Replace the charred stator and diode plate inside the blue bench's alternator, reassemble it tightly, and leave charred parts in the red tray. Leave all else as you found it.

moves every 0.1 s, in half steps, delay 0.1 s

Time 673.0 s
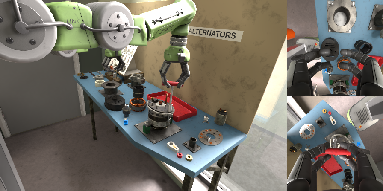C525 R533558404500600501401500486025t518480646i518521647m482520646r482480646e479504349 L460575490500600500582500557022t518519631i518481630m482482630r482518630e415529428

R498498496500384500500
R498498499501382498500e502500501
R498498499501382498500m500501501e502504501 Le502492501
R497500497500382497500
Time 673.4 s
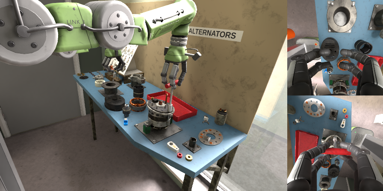C525 R533558404499600501444500417025t518480646i518521647m482520646r482480646e479504349 L460575490500600500582500557022t518519631i518481630m482482630r482518630e415529429

R500498497501384498500e502500501
R498500496500384500500
R500498497500388500500e503504503 Le502500501
R498498499500408500500
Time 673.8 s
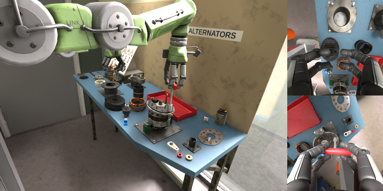C525 R533558404500600500525501403025t518480646i518521647m482520647r482480646e479504349 L460575490500600500582500557022t518519631i518481630m482482630r482518630e415529428

R498498499501434498500
R500488497501478498500e502500501 Le502498501
R498476496500514500500e505506504 Le502496501
R500462497500534500500
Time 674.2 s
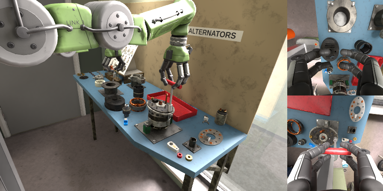C525 R533557404500600501566500425025t518480646i518521647m482521647r482480646e479504349 L460575490500600500582500557022t518519631i518481630m482482630r482518630e415528428

R498456499500544500500
R498468499500572500500
R498486499499602502500
R500498497500618503500
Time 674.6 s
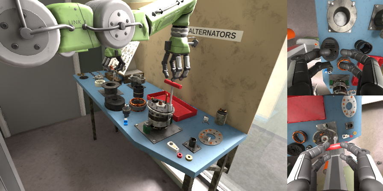C525 R533550404500600501536501407025t518480646i518521647m482521647r482480646e480503350 L460575490500600500582500557022t518519631i518481630m482482630r482518630e415528428

R500500497500620500500
R498500496500620500500
R497498497500620500500
R498498499502620501500e505506504
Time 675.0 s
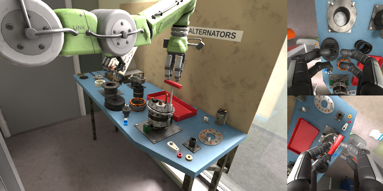C525 R533550404500600500454500411025t518480646i518521647m482521647r482480646e481508350 L460575490500600500582500557022t518519631i518481630m482482630r482518630e415528428

R498500499500620503500e502496501
R500500497499620502500
R498500496499620502500e505506504
R498498499500620500500e503500503
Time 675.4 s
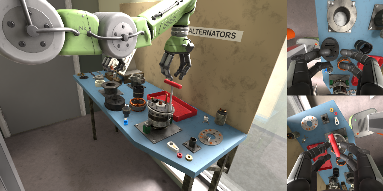C525 R533550404500600500402500478025t518480646i518521647m482521647r482480646e481509351 L460575490500600500582500557022t518519631i518481630m482482630r482518630e415528428

R500498497500622500500e502496501
R500498497500622500500e502498501 Le503504503
R498498496500620500500e502498501
R497500497500620500500e502500501
